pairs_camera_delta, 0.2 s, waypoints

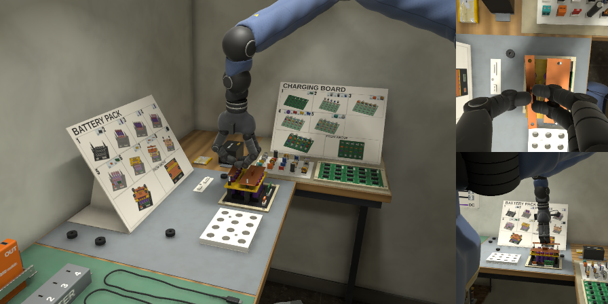R 25 36 1090, 0 88 48, 94 15 -29, 0, tips 0 -12 158, 15 9 160, -15 10 160. Base. Camera 1320, 1 -94 -35

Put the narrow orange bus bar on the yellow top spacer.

position x=+0 y=+4 z=+0 rotation rx=-0.6 ry=+4.1 rz=+0.4 thumb thumb_x=+0 thumb_y=+2 thumb_z=-1 index index_x=+0 index_y=-3 index_z=-1 middle middle_x=+0 middle_y=-3 middle_z=-2 | base forward=+0 left=+0 turn_left=+0.0
